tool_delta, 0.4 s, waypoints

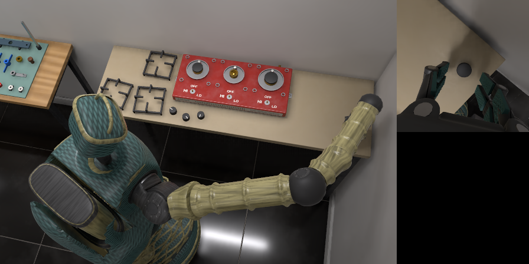R 529 1599 697, 0 100 0, 15 0 -99, 69. Base. Camera 2482, -7 91 41, 100 8 0

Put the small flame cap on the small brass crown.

R505503510500501501500 B500500500
